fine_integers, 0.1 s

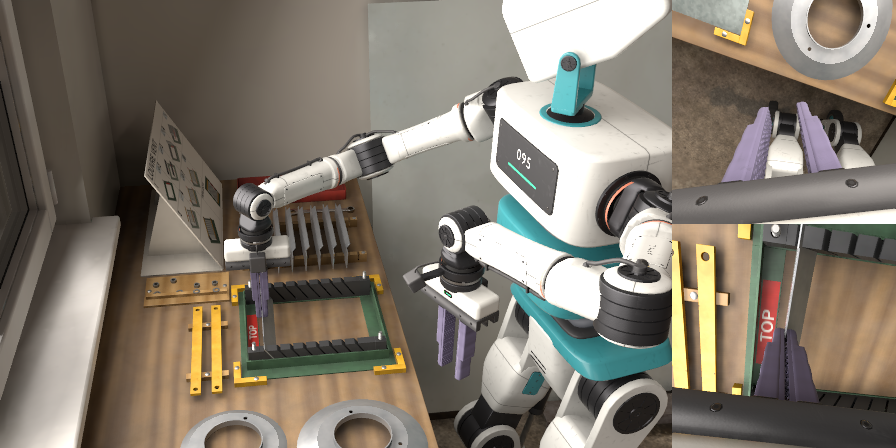R 566 -269 59, -1 1 -100, -98 19 1, 1. L 341 180 218, -1 0 -100, 30 -95 0, 31. Base. Camera 837 1142 1135, -25 -82 -52, -95 30 -1
56564,-26879,5875,-19939,24273,245,110,34108,17997,21806,31027,4719,-95,3066,0,0,0

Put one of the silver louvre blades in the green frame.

56380,-26755,5555,-20073,24319,118,15,34099,17983,21815,31029,4715,-93,3066,-4,-2,-2
